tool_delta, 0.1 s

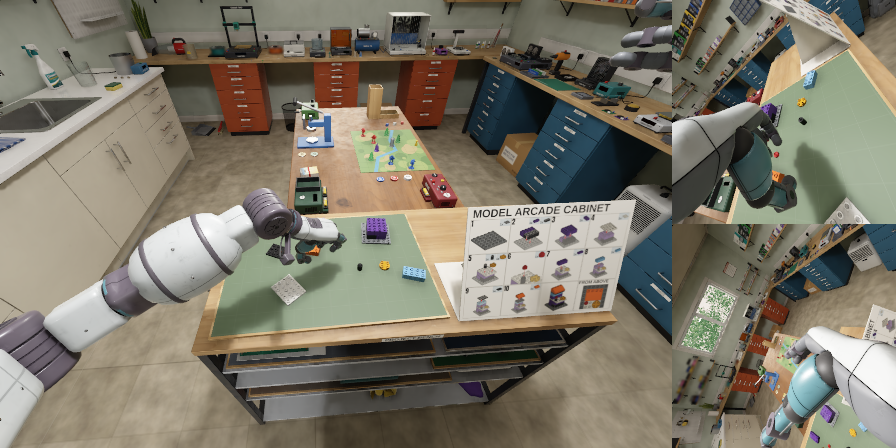R 383 52 407, -74 12 66, 65 38 66, 119, tips 21 -14 152, 30 130 154, 6 130 155. L -44 586 494, -6 98 17, -88 3 -47, 36, tips 22 -19 143, 23 -97 143, 8 -54 93. Camera 670, 0 69 73, 100 0 0

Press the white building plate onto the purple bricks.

R500500500500500500500 L513551504497509487499t501500498i500499501m500500500
